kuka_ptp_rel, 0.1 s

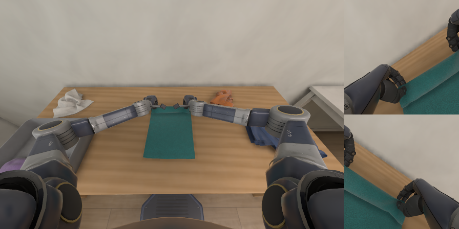R joints 30 74 -108 81 19 -46 88, 631 -89 851, 27 10 -96, 96 2 27, 1, tips 16 42 123, 22 58 126, 4 58 125, -13 52 121, -28 55 109. L joints 36 66 -100 82 18 -47 76, 630 110 851, 26 -10 -96, -96 3 -27, 2, tips 16 -42 122, 21 -59 125, 4 -60 125, -13 -56 122, -28 -58 110. Torso joints 573. Base. Head 0 52. Camera 110 0 1427, 62 0 -79, 0 -100 0

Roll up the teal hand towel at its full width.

R: PTP_REL {A1 1.01, A2 -1.81, A3 0.04, A4 1.38, A5 -5.24, A6 -1.09, A7 2.25}
R: GRIP(0.0)
L: PTP_REL {A1 1.23, A2 -2.03, A3 -0.06, A4 1.28, A5 -5.15, A6 -0.13, A7 1.97}
L: GRIP(0.0)
L: SET_ring({ring_x 0.0, ring_y 0.9, ring_z 0.0})
